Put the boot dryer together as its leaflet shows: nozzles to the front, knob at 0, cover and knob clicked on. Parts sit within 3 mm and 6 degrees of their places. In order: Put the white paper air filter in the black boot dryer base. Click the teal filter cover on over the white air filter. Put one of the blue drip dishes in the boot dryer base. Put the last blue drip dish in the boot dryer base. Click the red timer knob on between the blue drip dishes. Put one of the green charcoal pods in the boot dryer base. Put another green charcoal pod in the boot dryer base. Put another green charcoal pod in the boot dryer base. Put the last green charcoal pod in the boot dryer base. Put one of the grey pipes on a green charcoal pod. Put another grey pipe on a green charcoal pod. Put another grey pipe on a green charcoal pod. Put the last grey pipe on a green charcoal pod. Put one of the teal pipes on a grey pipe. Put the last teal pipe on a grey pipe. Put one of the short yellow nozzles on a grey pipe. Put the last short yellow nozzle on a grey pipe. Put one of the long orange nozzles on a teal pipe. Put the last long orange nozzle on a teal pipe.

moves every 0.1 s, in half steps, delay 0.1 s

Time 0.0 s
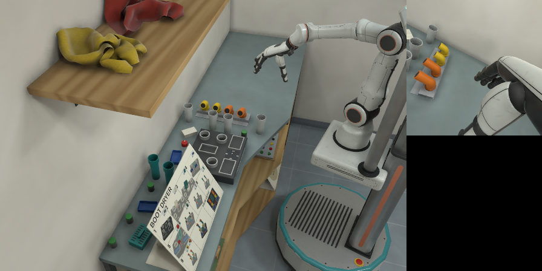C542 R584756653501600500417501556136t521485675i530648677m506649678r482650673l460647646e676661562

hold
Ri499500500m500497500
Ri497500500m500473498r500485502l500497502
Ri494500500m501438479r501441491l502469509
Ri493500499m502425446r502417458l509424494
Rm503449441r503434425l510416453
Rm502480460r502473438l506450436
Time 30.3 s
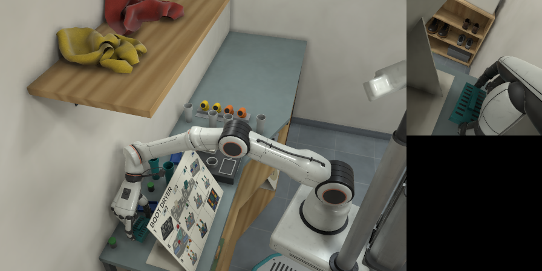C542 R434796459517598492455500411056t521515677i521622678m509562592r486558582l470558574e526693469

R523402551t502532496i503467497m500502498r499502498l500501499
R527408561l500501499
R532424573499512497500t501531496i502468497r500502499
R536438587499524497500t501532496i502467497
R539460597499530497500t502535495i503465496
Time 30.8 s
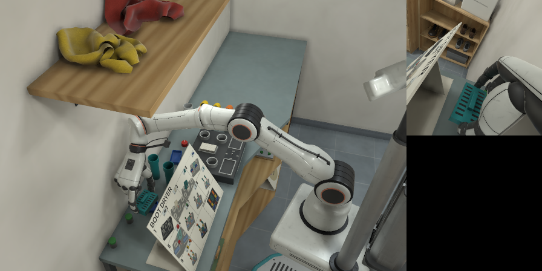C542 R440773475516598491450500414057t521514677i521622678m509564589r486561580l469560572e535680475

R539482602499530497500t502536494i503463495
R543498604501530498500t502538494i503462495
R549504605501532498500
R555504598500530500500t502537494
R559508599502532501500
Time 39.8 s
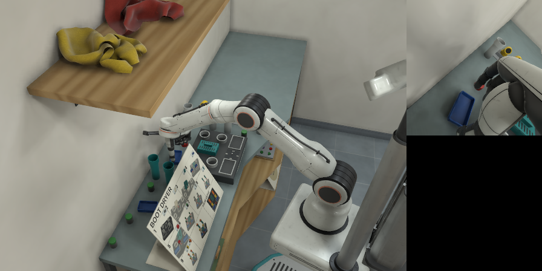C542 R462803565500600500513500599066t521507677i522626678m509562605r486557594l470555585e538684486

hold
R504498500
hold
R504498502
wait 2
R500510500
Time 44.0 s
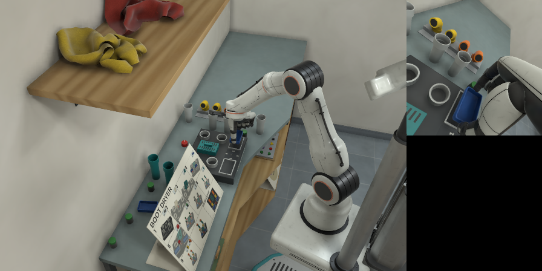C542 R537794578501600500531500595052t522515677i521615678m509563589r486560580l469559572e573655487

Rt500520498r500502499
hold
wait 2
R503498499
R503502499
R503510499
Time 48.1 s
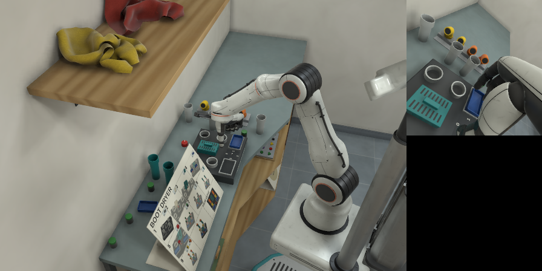C542 R520783566501600501531498595062t521509677i521624678m509562606r486557593l470556584e570652478

R412458447498492499500t500511500i500491500
R411466449496490498500t500512500i501490500
R406472451496488498500t500499500i500496500
R404482454496486498500t500504500i500496500m500500499r500500499l501501499
R401490453497484496500t500501500i500498500m500499500r499500500l501500500
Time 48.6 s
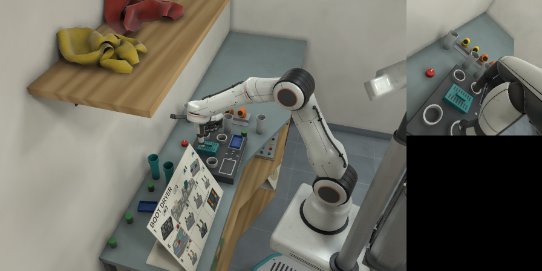C542 R496773553503600501525498597048t522519677i521614678m509562606r486557594l470555585e563653472

R403498452499486497500t500504500i500496500
R405500448498486499500t500502500i500496500
R411502442498486499500t500510499i501489499m500500496r500501497l500501497
R415504438498486499500t500501500i500498500m500501500r501500500l500501500
R420508429498486499500t500499500i500503500l500500501
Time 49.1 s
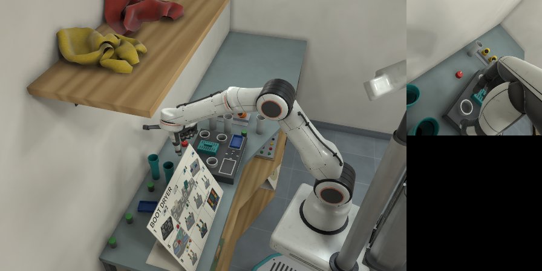C542 R467772537507600500510499599035t522526676i522604678m509561603r486557592l470556583e548662467

R429512424499486497500r500500502
R435514417498486499500
R442518413498486499500
R447526411498486499500
R451538413499486497500
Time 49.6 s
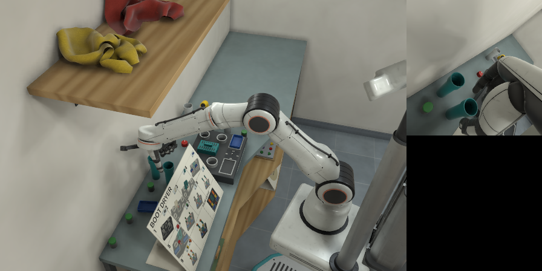C542 R448776515510599501497499600041t521523676i522610678m509562606r486557594l469556585e538670459

R458552421498488499500
R462564430
R468574440
R475580449
R484568462
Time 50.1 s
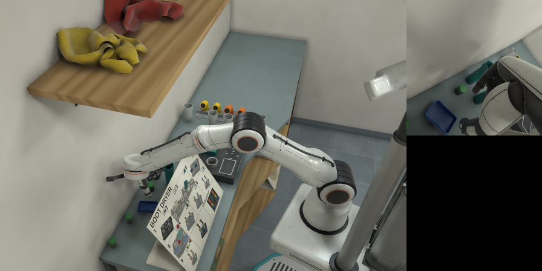C542 R437793495512599501491500600041t522523676i522610678m509562606r486557594l469556585e528683452

R490552477
R497528489
R501512498
hold
hold
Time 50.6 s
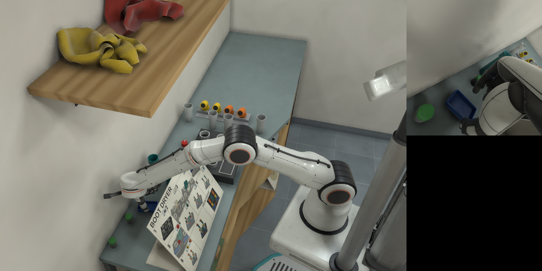C542 R435804491511599501491500600041t522523676i522610678m509562606r486557594l469556585e525688451

hold
hold
hold
R505496503
hold
hold
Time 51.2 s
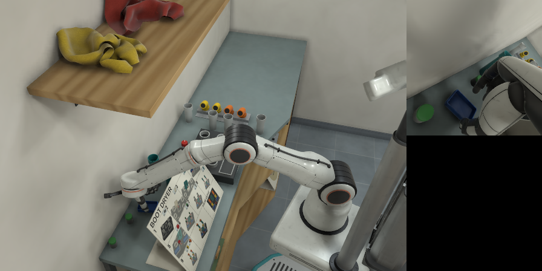C542 R435803491511599501491500600041t522523676i522610678m509562606r486557594l469556585e525687451

hold
R502510501
R501522503500502500500
R503530504
R501526503502502501500
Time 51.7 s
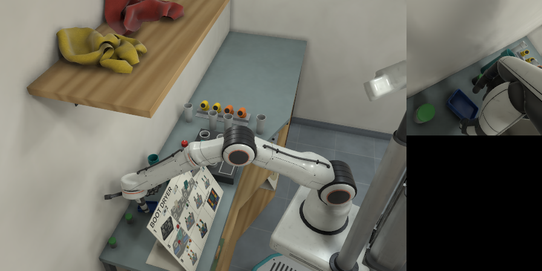C542 R435808491511599501492500600041t522523676i522610678m509562606r486557594l469556585e524690451

R501524503
R502520501t500504500i500497500
R504512502t500510500i500492500
Rt500513500i500488500
R502500501t500501500i500497500
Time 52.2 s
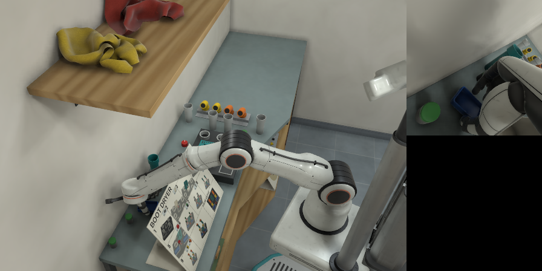C542 R435813492511599501492499600029t522532677i522602678m509562606r486557594l469556585e522693451

Rt500503499i500495499m500499499r500500499l501500499
R504500500t501511498i501489498m500499495r500500496l501500496
Rt501518496i502483496
Ri502483496m500500495r500500496l501501496
Rt502518496i502482496m500500495r500500496l501501496
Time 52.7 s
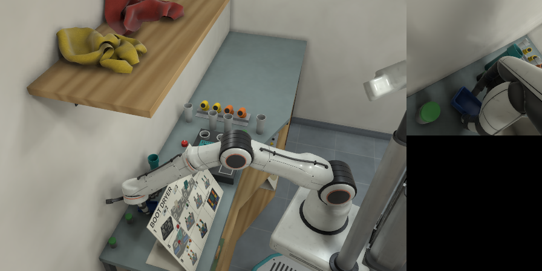C542 R435813492511599501492499600026t521533676i522600678m509561601r486557590l470556581e522693451

R502494501r500500496
R504476502m500500496r500501496l500501497
R507454504m500500496r500501496l500501497
R515426510
R521406520m500501496r499501496l500501497
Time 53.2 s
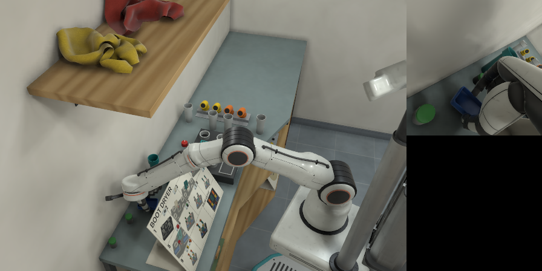C542 R435807492511599502492499600026t521533676i522600678m509562594r486558584l470558576e524690451

R529398531
R537402542497498496500
R540410553486490488500m500502498r500502499l500501499
R540422562473484479500
R540430566466480475500
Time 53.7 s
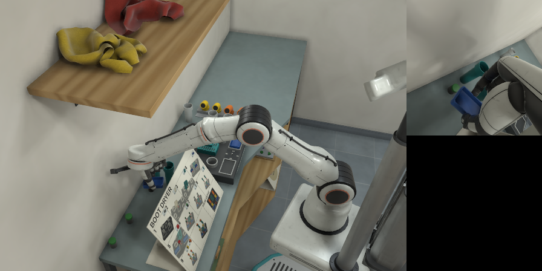C542 R445780504518598493486510599027t521534676i522600678m509564589r486560580l469560573e536672458

R539436568462476473500r499502499
R544442571462474478500
R550442578458470485500
R554440578457470491500
R560438579457470496500
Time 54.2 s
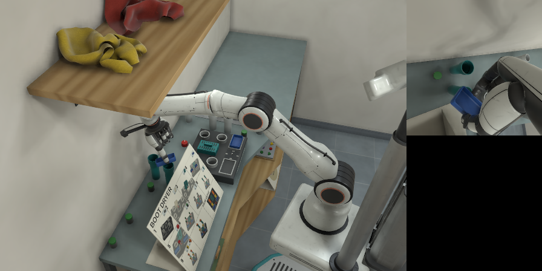C542 R457765520539587469469544584027t521534676i522600678m509564589r485561579l469560573e539672471

R564436572461470502500
R569432566463470510500
R573428550468470515500
R579428539470472518500
R585448519475474521500
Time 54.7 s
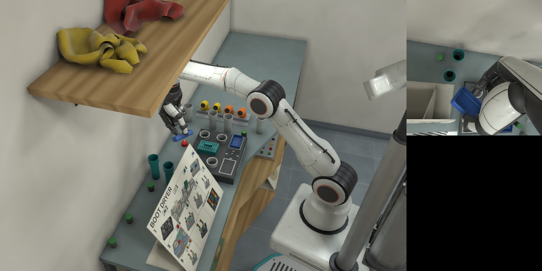C542 R475746535545576454445564553027t521534676i522600678m509564589r485561579l469560572e548672487

R594472506480476526500
R592510496485476528500
R586546500491476534500
R575574499498478539500
R572582500505478543500
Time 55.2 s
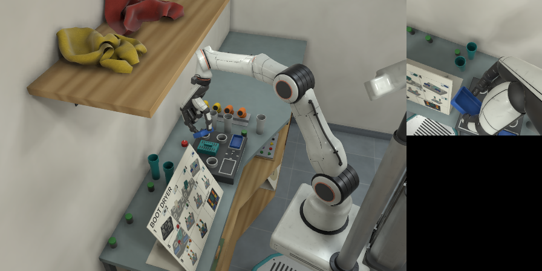C542 R499751537532582453416548526027t521534676i522600678m509564589r485561579l469560572e571655486

R572586497515480544500
R565588496527484543500
R562590494535488536500
R556586493539494525500
R549578492538496518500
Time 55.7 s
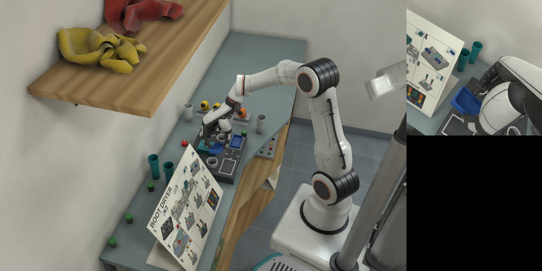C542 R514775537506597478402510518027t521534676i522600678m509564589r485561579l469560572e584648479

R542568493536498510500
R535560493532498503500
R529554492529498501500
R526550493525500500500
R522540493522500498500
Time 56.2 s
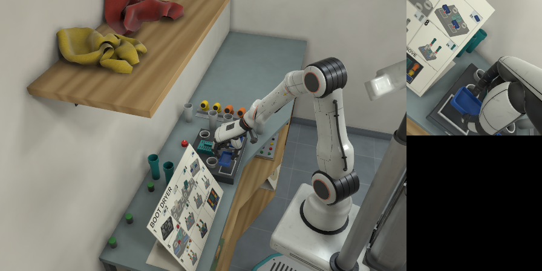C542 R522790537501600504402500518027t521534676i522600678m509564589r485561579l469560572e587646477

R512522495
hold
hold
R500498500501500498500
R500498500
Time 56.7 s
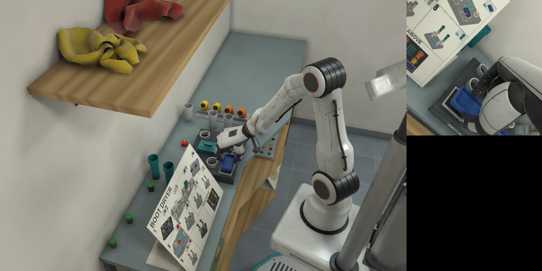C542 R524794537502599511402500518027t521534676i522600678m509564589r485561579l469560572e586646477

R498500499
R499510497
R499516497
R498518499498500499500
R498516499
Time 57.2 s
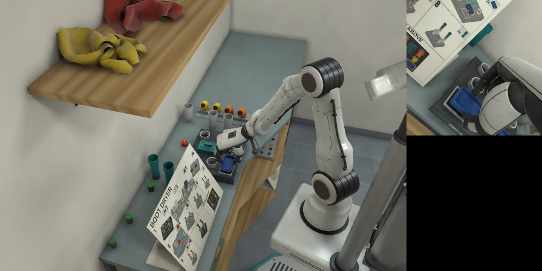C542 R524797537503599511402501518027t521534676i522600678m509564589r485561579l469560572e584648479

R501516498
R501512498
hold
R500500500
hold
